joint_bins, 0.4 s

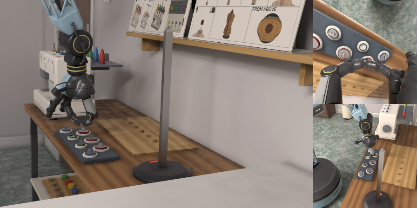R joints 20 49 26 111 -22 22 -107, 691 58 62, 7 19 -98, -57 81 12, 1, tips 0 -14 158, 30 115 164, 0 10 160, -30 116 164. Torso joints 505. Camera 507 -1286 418, 31 93 -21, 95 -31 4

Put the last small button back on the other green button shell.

137 126 131 136 125 126 120 0 128 128 128 128 128 128 128 128 128 128 128 128 128
